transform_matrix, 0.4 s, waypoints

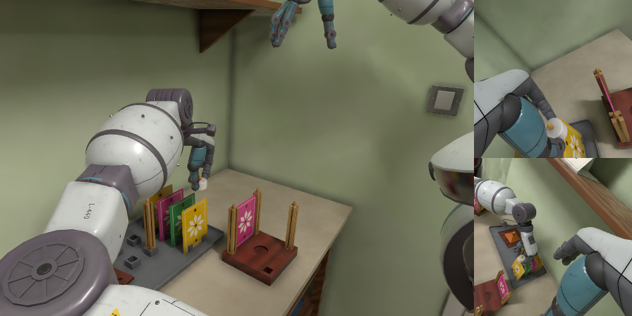R 598 -417 1396, 0 0 -100, 82 57 0, 119, tips 21 -14 152, 30 130 154, 6 130 155. L 773 -208 1031, 1 0 -100, -23 97 0, 19, tips 21 -30 153, 23 -82 154, 9 -56 79. Base. Camera 283 417 1411, 48 -80 -37, -85 -53 4
right matrix: -0.567 0.824 -0.004 0.598 0.824 0.567 0.002 -0.417 0.004 -0.002 -1.000 1.396; gripper: 0.119; thumb: 0.021 -0.014 0.152; index: 0.030 0.130 0.154; middle: 0.006 0.130 0.155
left matrix: -0.973 -0.230 0.015 0.773 -0.230 0.973 0.002 -0.208 -0.015 -0.001 -1.000 1.031; gripper: 0.019; thumb: 0.021 -0.030 0.153; index: 0.023 -0.082 0.154; middle: 0.009 -0.056 0.079
base: 0.000 0.000 0.000

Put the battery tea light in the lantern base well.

right matrix: -0.567 0.824 -0.003 0.598 0.824 0.567 0.002 -0.417 0.003 -0.001 -1.000 1.398
left matrix: -0.983 -0.186 0.005 0.634 -0.186 0.983 -0.005 -0.262 -0.004 -0.006 -1.000 1.018; gripper: 0.004; thumb: 0.022 -0.039 0.151; index: 0.024 -0.074 0.152; middle: 0.009 -0.055 0.080
